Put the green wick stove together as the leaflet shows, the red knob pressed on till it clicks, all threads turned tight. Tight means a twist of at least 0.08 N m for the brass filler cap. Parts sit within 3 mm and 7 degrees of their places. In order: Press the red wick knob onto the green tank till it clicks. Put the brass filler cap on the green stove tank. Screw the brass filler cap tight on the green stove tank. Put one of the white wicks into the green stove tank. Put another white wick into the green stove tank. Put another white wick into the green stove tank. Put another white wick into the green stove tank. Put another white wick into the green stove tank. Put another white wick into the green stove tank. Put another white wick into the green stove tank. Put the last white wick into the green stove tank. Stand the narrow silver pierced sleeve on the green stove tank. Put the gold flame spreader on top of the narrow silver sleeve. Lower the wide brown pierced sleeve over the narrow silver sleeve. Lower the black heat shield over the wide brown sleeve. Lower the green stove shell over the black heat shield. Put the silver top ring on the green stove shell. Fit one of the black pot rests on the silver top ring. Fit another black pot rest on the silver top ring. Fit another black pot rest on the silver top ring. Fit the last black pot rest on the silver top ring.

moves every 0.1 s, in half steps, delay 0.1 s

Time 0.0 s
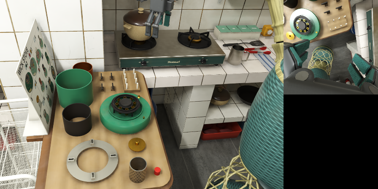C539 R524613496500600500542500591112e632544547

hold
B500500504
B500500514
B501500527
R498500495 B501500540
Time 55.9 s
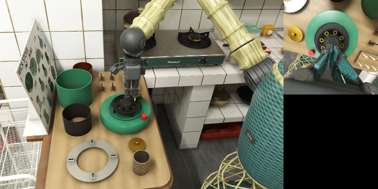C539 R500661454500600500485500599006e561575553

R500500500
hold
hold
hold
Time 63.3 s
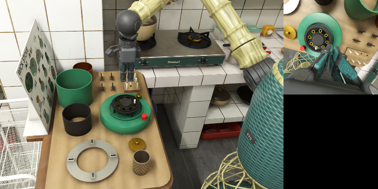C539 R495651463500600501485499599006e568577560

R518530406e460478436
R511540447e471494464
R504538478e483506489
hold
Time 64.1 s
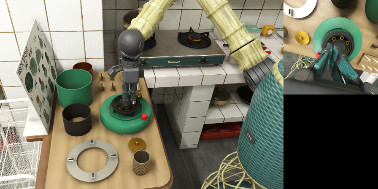C539 R498659446500600500485500599006e559572546

R500508500
R501510498
R499510497
R500510500
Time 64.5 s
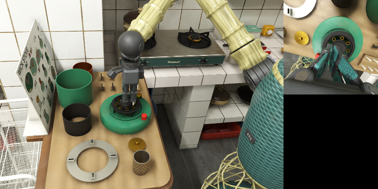C539 R498661446500600500485500599006e558572546

R500512500
R500512500
R500512500
R501510498
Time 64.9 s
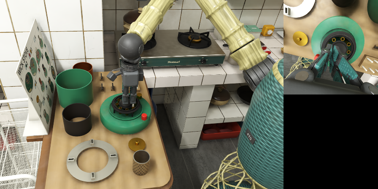C539 R498663446500600500485500599006e558573546

R501510498
R500510500
R500510500
R500510500
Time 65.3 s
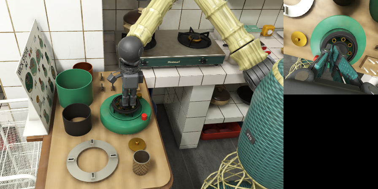C539 R498666446500600500485500599006e557573545

R501510498
R501508498e495508502
hold
R500502500
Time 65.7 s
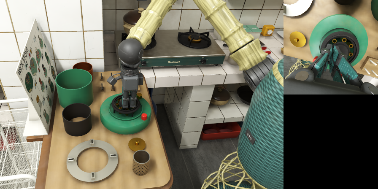C539 R498668446500600500485500599006e556574545

hold
hold
R500498500500500500511
hold
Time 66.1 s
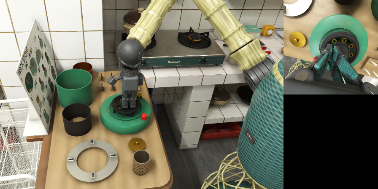C539 R498668446500600500485500599006e556574545

hold
R501500498
R502494501
R500476504
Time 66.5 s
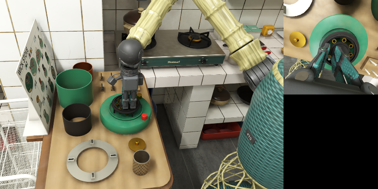C539 R498668446500600500485500599017e556574546

R496462522
R489466558e531512548
R484484594e539532572
R480500616e545544581
